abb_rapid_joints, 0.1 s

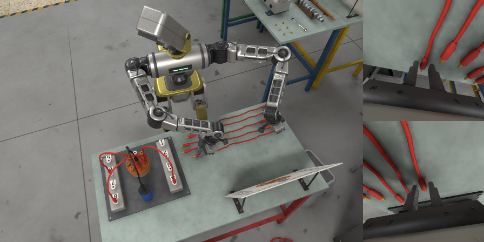R joints 82 -9 -105 66 -100 98 -19, 431 17 27, 4 -42 -90, 100 10 0, 24. L joints 98 71 -124 102 -113 80 -46, 384 469 27, -5 42 -91, -99 -11 0, 24. Torso joints 386. Base. Camera 1045 -122 1275, -56 6 -83, 20 98 -7
T_ROB_R: MoveAbsJ [82.1,-8.5,-105.1,66.4,-99.7,98.1,-18.9], vmax, fine, tool0;
T_ROB_R: g_MoveTo 24.1;
T_ROB_L: MoveAbsJ [98.1,70.9,-124.0,102.2,-112.8,80.3,-46.4], vmax, fine, tool0;
T_ROB_L: g_MoveTo 24.1;
Set_torso [385.9];
Set_base [0.0,0.0,0.0];

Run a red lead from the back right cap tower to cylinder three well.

T_ROB_R: MoveAbsJ [81.2,-8.8,-105.8,65.6,-100.3,97.2,-19.0], vmax, fine, tool0;
T_ROB_L: MoveAbsJ [95.6,70.5,-122.7,101.5,-113.7,79.2,-45.9], vmax, fine, tool0;
